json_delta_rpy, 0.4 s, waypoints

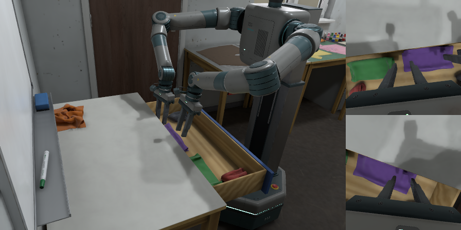R 586 -113 729, 11 4 -99, 18 -98 -2, 52. L 574 98 781, 24 0 -97, 0 -100 0, 46. Base. Camera 1106 1020 1469, -40 -77 -49, -90 44 5

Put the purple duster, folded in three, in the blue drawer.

{"right": {"position": {"x": 8.9, "y": -0.7, "z": -44.0}, "rotation": {"roll": 0.4, "pitch": 0.7, "yaw": 1.5}}, "left": {"position": {"x": 0.0, "y": 0.4, "z": 0.3}}}
